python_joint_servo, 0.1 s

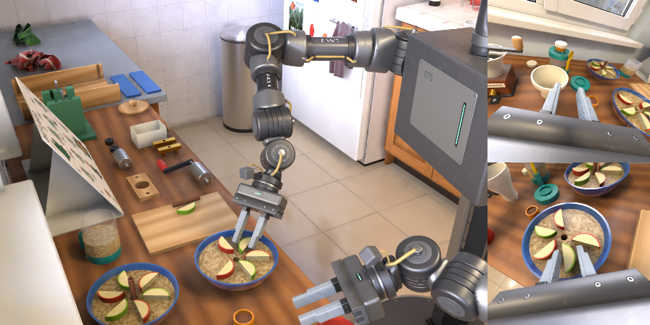R joints 96 15 -120 104 -21 -30 -60, 591 26 56, 52 53 -67, 71 -70 0, 31. L joints 47 69 -67 132 1 -56 -101, 569 332 143, 94 -8 -34, -9 -100 0, 31. Torso joints 638. Camera 822 928 816, -21 -83 -51, -97 25 -1
right.servo_j([1.681, 0.268, -2.097, 1.822, -0.367, -0.529, -1.048])
right.gripper.move(0.031)
left.servo_j([0.823, 1.206, -1.172, 2.305, 0.026, -0.986, -1.759])
left.gripper.move(0.031)
torso.move(0.638)

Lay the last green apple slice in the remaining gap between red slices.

right.servo_j([1.690, 0.274, -2.094, 1.833, -0.375, -0.529, -1.041])
left.servo_j([0.823, 1.206, -1.172, 2.305, 0.027, -0.986, -1.760])
